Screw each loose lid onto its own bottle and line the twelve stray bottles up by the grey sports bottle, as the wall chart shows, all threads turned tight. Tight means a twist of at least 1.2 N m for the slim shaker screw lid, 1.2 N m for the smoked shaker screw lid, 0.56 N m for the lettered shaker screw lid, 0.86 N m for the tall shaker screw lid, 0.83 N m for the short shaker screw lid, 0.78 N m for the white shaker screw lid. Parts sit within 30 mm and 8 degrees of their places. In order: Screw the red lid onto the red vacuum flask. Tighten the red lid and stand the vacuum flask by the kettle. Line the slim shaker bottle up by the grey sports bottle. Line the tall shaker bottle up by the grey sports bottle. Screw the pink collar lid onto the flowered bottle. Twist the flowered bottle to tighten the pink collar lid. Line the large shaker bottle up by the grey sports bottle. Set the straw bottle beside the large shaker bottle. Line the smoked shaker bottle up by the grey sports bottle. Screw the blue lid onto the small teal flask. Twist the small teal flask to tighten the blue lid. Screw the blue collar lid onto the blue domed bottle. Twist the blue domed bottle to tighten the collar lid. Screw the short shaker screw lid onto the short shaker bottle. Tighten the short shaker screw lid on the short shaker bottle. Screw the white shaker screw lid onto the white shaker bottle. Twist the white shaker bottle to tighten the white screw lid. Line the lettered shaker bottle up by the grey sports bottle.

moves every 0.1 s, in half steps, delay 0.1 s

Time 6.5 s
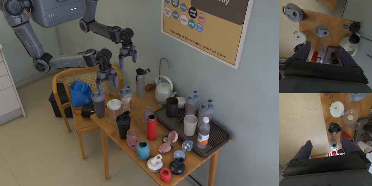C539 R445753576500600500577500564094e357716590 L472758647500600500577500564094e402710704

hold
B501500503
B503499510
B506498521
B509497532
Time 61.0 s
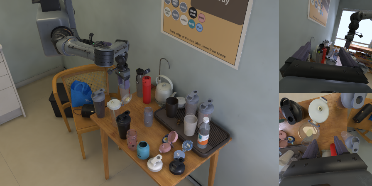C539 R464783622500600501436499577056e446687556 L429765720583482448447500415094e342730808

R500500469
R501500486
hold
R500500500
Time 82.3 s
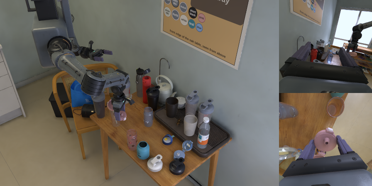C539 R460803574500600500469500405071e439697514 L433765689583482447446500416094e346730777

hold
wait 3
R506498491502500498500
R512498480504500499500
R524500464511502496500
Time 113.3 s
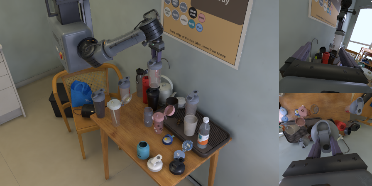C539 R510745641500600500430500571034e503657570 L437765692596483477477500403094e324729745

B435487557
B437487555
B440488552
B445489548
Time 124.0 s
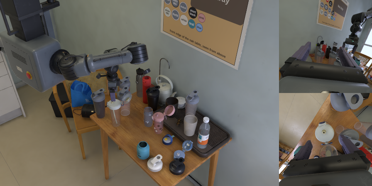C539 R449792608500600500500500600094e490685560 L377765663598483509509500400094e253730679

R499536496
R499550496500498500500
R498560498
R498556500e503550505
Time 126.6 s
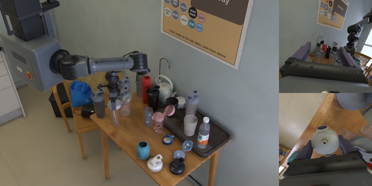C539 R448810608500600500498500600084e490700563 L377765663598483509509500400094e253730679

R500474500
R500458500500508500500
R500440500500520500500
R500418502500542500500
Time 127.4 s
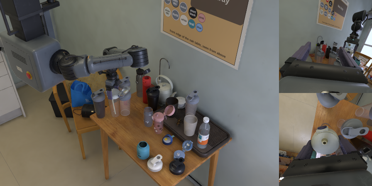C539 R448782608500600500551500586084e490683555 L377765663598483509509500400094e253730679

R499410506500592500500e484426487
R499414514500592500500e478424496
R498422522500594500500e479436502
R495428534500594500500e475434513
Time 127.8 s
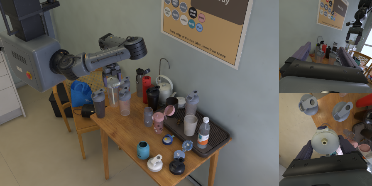C539 R448762610500600500595500532084e486668553 L377765663598483509509500400094e253730679

R493436544500592500500e474444525
R491448553500592500500e478462540
R489462563500592500500e475464552
R490476571500592500500e472466560
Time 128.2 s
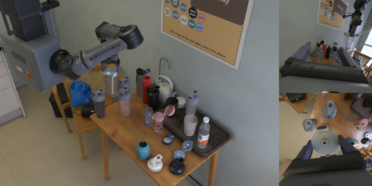C539 R446750620500600500592500462084e481657561 L377765663598483509509500400094e253730679

R489488573500594500500e477482565
R489498575500594500500e482500568
R489506575500592498500e484512570
R489516573500592498500e484520568
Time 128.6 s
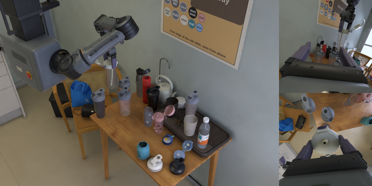C539 R444748636500600499545499411084e476656576 L378765663598483509509500400094e253730679

R490524571502592500500e485526566
R490542559502592500500e490538559
R493562545500592500500e496550552
R496578528500592500500e502560541
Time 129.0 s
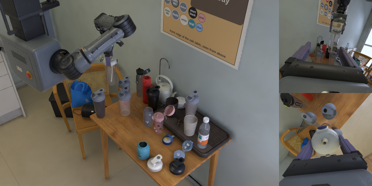C539 R441755651500600500476500403084e473664590 L378765663598483509509500400094e253730679

R498586512500592500500
R500594502500592500500
R500600500500588500500
R500594500500576500500
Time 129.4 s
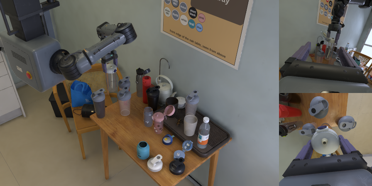C539 R441776653500600499419499442084e475681595 L378765663598483509509500400094e253730679

R500580500500562500500e499556514
R500556500500542498500
R500532500500522498500
R500514498500510500500
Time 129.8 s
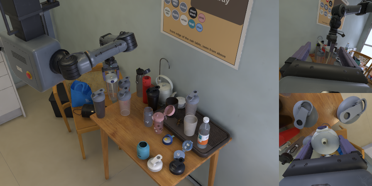C539 R440791653500600499402500479084e475690598 L377765663598483509509500400094e253729679

hold
hold
R500500500
hold
hold
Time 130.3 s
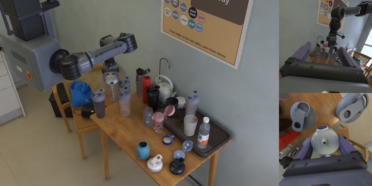C539 R441792653500600499402500482084e475691598 L377765663598483509509500400094e253730679

R500498500
hold
R500500500
R502508500
R502518500
R504536499500502500500
R504550499502504500500
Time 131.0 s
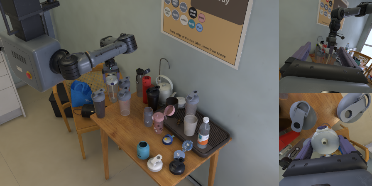C539 R441795653500600499402500481084e475692598 L377765663598483509509500400094e253730679

R504554499
R502548498
R500536500e495516507
R500524500
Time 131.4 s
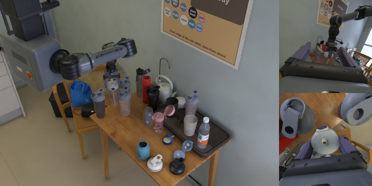C539 R442807653500600500401500483084e474700599 L377765663598483509509500400094e253730679

R502516502
R500512500
hold
hold
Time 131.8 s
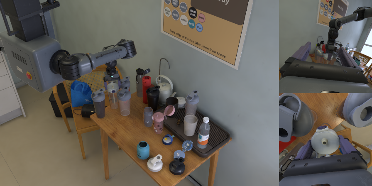C539 R442810653500600500401500483084e474702599 L377765663598483509509500400094e253730679

R500502500500500500510
hold
hold
hold
hold
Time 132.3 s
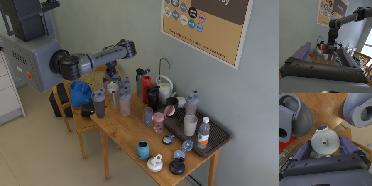C539 R442811653500600500401500483094e474702600 L377765663598483509509500400094e253730679

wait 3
R500488500
R500474500
R500456500
R498442498498498500500
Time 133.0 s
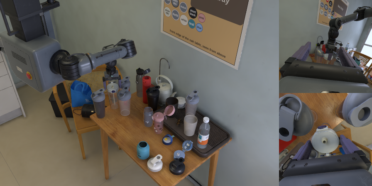C539 R442807653500600500401500483094e475699598 L377765663598483509509500400094e253730679

R491432492498484500500
R485430485500466500500e504446491
R476446475500442500500e504446489
R469466469500420500500e502462492
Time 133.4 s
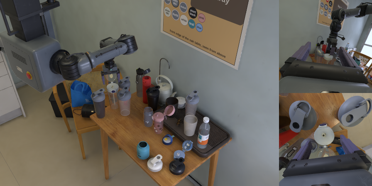C539 R439792651500600500406500465094e476688596 L377765663598483509509500400094e253729679

R466482465498410500500e499468496
R469488469500410500500e496470499
R475492474500418502500
R480496480498430502500
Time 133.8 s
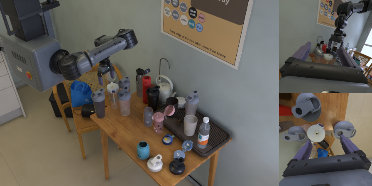C539 R432788643500600500449500414094e475682596 L377765663598483509509500400094e253729679

R486498487500450500500
R491498492500470500500
R497500495500486500500
hold
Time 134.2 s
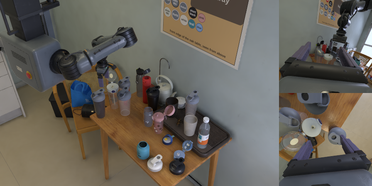C539 R430787641500600500478500402094e475681596 L377765663598483509509500400094e253729679

hold
R500500500
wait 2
R495502495500492500462
R488504487500480500500
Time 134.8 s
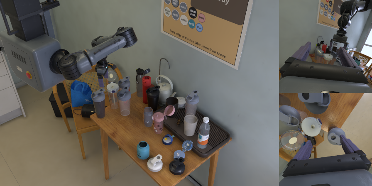C539 R430788640500600500481500402094e475681596 L377765663598483509509500400094e253729679

R481506482500464500500e493492507
R476508477500450500500e490492510
R473514474500434500500e492496511
R473522472500424500500e489500516
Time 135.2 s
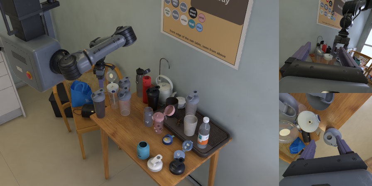C539 R426789637500600500506500400061e474680597 L377765663598483509509500400094e253730679

R480532478500434500500
R488540487500450500500
R495542495500474500500
R498536498500492500500
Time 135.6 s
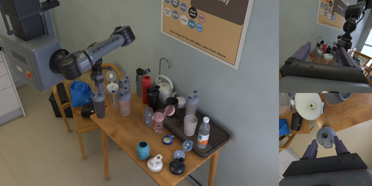C539 R421796632500600500553500415056e472682601 L377765663598483509509500400094e254729679

R500528500
R500520500
R500510500
R500504500
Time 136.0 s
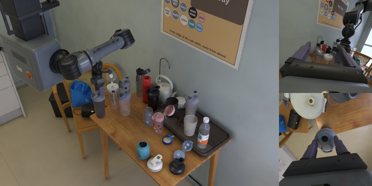C539 R421802632500600500556500417056e471687602 L377765663598483509509500400094e254729679

hold
hold
R500500500500500500460
R500500500500500500460
R500500500500500500460
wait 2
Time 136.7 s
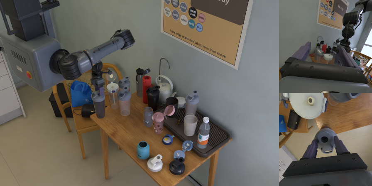C539 R421803632500600500556500417049e471687602 L377765663598483509509500400094e254729679

R500500500500500500460
R500500500500500500490
R500500500500500500490
R500500500500500500490
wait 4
R500488500
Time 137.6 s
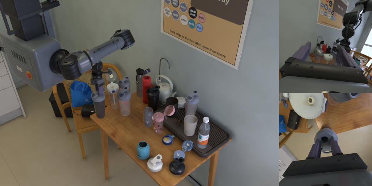C539 R421803632500600500556500417034e471687602 L377765663598483509509500400094e254729679

R500476500
R500458500500502500500
R500442500e501454486
R502422500500506500500e502440478
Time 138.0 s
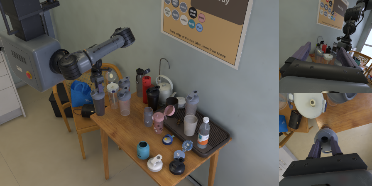C539 R421794632500600500555500416034e472681600 L377765663598483509509500400094e253730679

R502408500500510500500e504436470
R502400502500512500500e501432465
R504398503500514502500e500434459
R511396504500514502500e502436451
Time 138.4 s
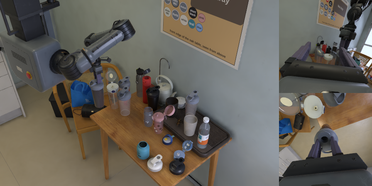C539 R422772632500600500547500412034e472666592 L377765663598483509509500400094e253730679

R519398508500516500500e500440451
R530402512498516500500
R545410517500518500500
R564426525500518500500
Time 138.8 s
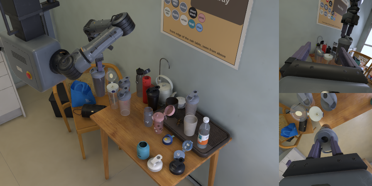C539 R427753634500600500537500407034e472656584 L377765663598483509509500400094e253729679

R580444530500518500500
R589460534500518500500e503488474
R595470535500518500500e499490485
R596476538500520498500
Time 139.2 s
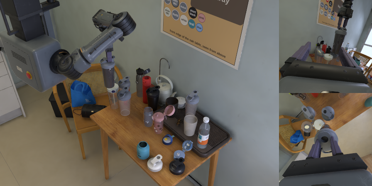C539 R445741641499600500524500403034e474652576 L377765663598483509509500400094e253730679

R596480538500520498500
R596486538500518498500
R599494536500516498500
R593512535500516498500
